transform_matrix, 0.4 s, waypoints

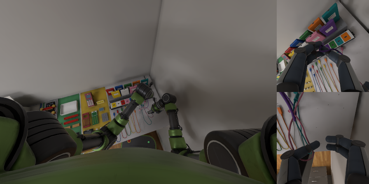R 360 -124 103, -1 0 -100, 35 -94 0, 13, tips 0 -16 130, 12 15 131, -12 15 131. L 496 -11 226, 56 29 -77, -22 -85 -48, 0, tips 0 1 143, 12 -10 148, -12 -1 141. Base. Head 3 62. Camera 97 2 953, 47 2 -88, 5 -100 0
right matrix: 0.937 0.350 -0.006 0.360 0.350 -0.937 0.003 -0.124 -0.004 -0.004 -1.000 0.103; gripper: 0.013; thumb: 0.000 -0.016 0.130; index: 0.012 0.015 0.131; middle: -0.012 0.015 0.131
left matrix: 0.797 -0.220 0.563 0.496 -0.439 -0.851 0.288 -0.011 0.416 -0.476 -0.775 0.226; gripper: 0.000; thumb: 0.000 0.001 0.143; index: 0.012 -0.010 0.148; middle: -0.012 -0.001 0.141
base: 0.000 0.000 0.000
head: 0.049 1.080

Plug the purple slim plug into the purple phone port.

right matrix: 0.937 0.349 -0.006 0.360 0.349 -0.937 0.003 -0.124 -0.005 -0.005 -1.000 0.103
left matrix: 0.907 -0.260 0.332 0.581 -0.349 -0.905 0.243 -0.010 0.237 -0.337 -0.911 0.219; thumb: 0.000 -0.029 0.119; index: 0.012 0.026 0.126; middle: -0.012 0.012 0.133
head: 0.048 1.079
